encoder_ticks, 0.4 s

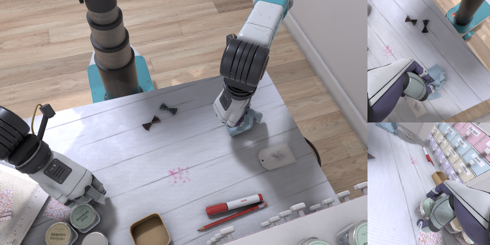R joints 79 46 -90 90 77 -40 2, 600 -134 778, 0 0 -100, 71 71 0, 63, tips 15 8 122, 24 87 123, 6 87 123, -9 31 79, -18 32 70. L joints 65 42 -60 92 62 -104 -45, 526 274 819, -5 70 -71, -4 71 70, 0, tips 16 -40 122, 23 -54 121, 5 -52 121, -8 -29 64, -17 -31 57. Torso joints 327. Camera 823 -4 1405, -45 18 -88, 30 95 5
2943,2568,1022,3077,2919,1588,2066,63,15,8,122,24,87,123,6,87,123,-9,31,79,-18,32,70,2789,2525,1364,3094,2755,868,1537,0,16,-40,122,23,-54,121,5,-52,121,-8,-29,64,-17,-31,57,327

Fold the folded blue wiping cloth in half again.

2943,2568,1022,3077,2918,1588,2066,63,15,9,122,24,87,123,6,87,123,-9,31,78,-18,33,70,2769,2535,1382,3091,2776,902,1519,0,17,-56,114,22,-45,118,6,-46,119,-8,-29,63,-16,-31,59,327
